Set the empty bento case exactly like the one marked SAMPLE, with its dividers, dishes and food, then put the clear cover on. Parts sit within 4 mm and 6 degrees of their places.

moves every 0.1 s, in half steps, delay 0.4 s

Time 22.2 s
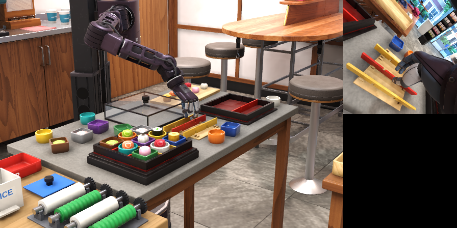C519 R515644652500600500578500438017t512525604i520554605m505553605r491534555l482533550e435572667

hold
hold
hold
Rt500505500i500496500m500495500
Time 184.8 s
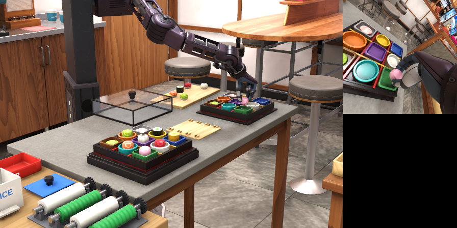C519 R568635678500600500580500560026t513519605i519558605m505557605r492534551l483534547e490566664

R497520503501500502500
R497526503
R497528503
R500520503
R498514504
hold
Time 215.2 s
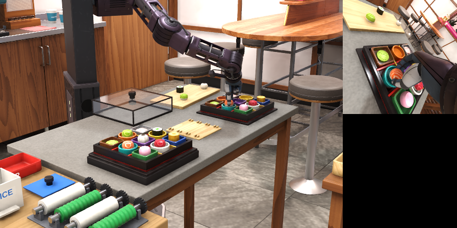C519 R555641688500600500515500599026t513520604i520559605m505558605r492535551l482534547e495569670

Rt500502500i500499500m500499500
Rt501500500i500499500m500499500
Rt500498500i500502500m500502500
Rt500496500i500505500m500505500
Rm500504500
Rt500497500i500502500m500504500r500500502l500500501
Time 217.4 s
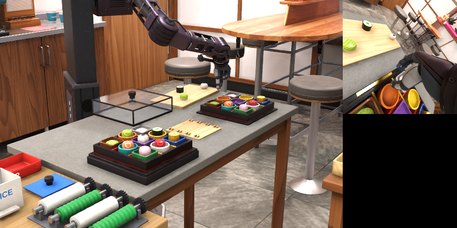C519 R547634726500600499521501598037t513515604i520564605m505564605r492534555l482533550e492570669

R473508627502506499500
R476518606500506500500
R483526575500504500500
R491530542
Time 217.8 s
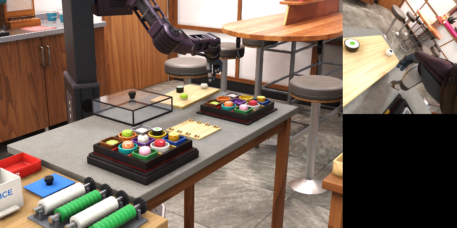C519 R541634753500600499525501597037t513515604i520564605m505564605r492534555l482533550e496580681

R496524517
R497514503
hold
hold
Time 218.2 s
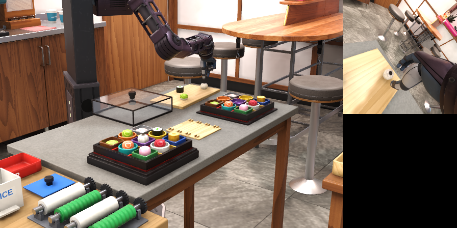C519 R537637775500600499528501596037t513515604i520564605m505564605r492534555l482533550e496588697

hold
R498514501t500497500i500502500m500502500
R498528501
R497536503t500498500
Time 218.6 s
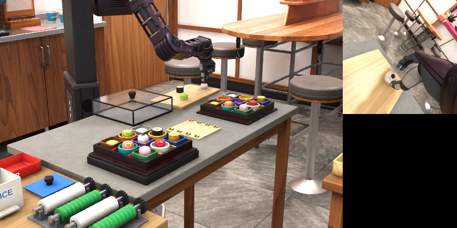C519 R537641777500600499528500596037t513515604i520564605m505564605r492534555l482533550e496589699

R498530501
R497520500
hold
hold
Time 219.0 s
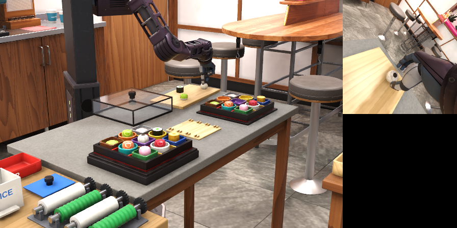C519 R537644777500600499528501596041t513512604i520566605m505566605r492534555l482533550e495590700

hold
Rt500506500i500495500m500495500
hold
Rm500495500
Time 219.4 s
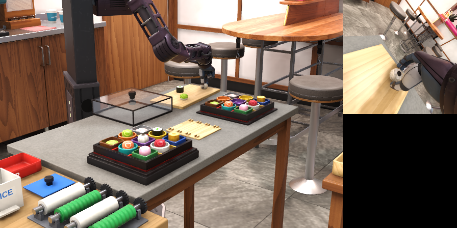C519 R536648777500600500528500596041t513512604i520566605m505566605r492534555l482533550e494591701

Rt500504500i500496500m500496500
Rt500504500m500496500
Rt500499500i500496500m500495500
Rt500504499i499500500m500499499l500500499
Rt500505499r500500498l500500498
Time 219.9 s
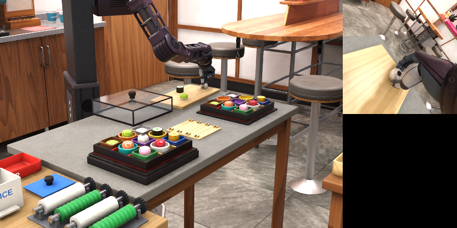C519 R536647777500600500528500596031t513517604i520561605m505561605r492534555l482533550e494591701

Rt500507499i500499500m500499500
Rr500500497l501500498
R500496503m500497500l501501498
R500484503m500497499
R500468500
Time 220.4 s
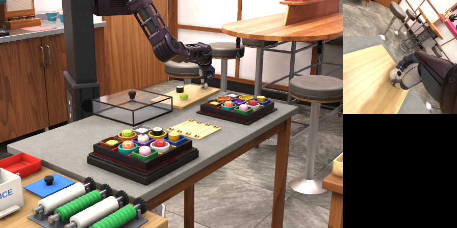C519 R536647777500600499528500596029t513518604i520560605m505560605r492534554l482533549e494591701

R504444489500502500500
R510428472
R524438436500504500500r500501499
R537462402500504500500
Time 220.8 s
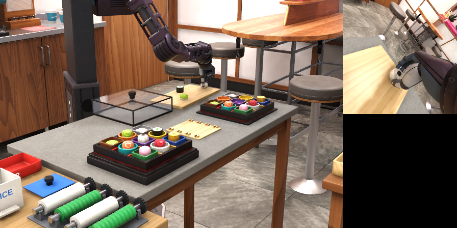C519 R537646777500600499528500596028t513519604i520560605m505560605r492534552l482534547e495591701

R544486380500506500500
R547494374500506500500e491456426
R547498374500506500500
R547500374500506500500
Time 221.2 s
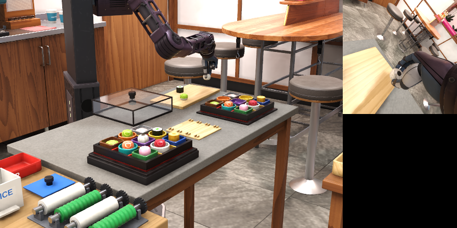C519 R540634768500600500530500595028t513519604i520560605m505560605r492534551l482534547e497586694

R547500374500506500500
R547500377500506500500
R547500377500506500500
R545500381500506500500
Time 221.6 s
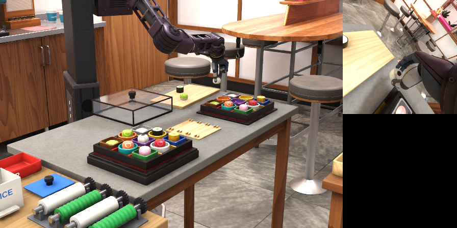C519 R549633743500600500534500594028t512519604i520560605m505560605r492535551l482534547e496578679

R538502398
R533504416497504500500
R521508445t501504499i499497499
R512508468
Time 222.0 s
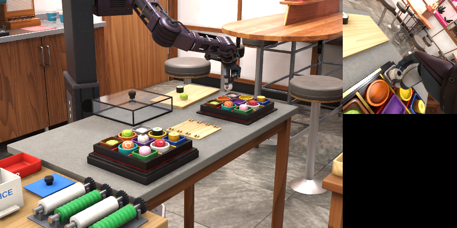C519 R559633718500600501538499593028t512519604i520560605m505560605r492535551l482534547e495570671

R504506486
hold
hold
hold
